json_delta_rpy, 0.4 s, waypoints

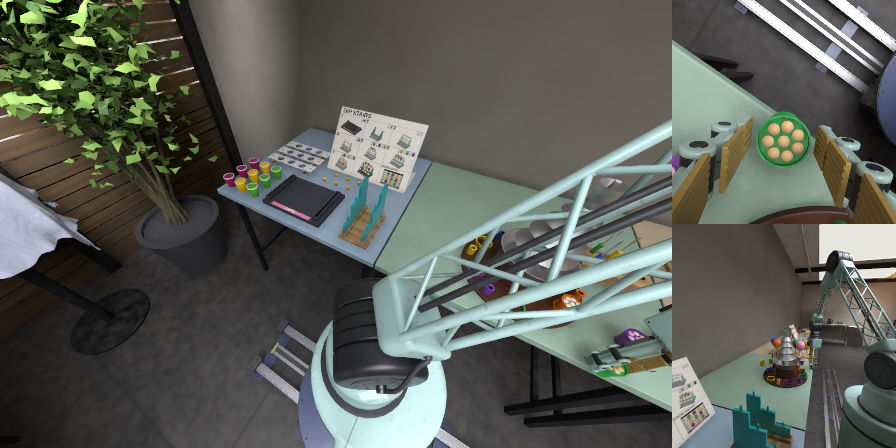R -492 -316 809, 0 0 -100, 89 46 0, 68. Base. Camera 21 141 1443, 35 -59 -73, -86 -51 0

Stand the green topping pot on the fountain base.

{"arm": {"position": {"x": -0.1, "y": -0.1, "z": 0.1}, "grip": 0.27}}
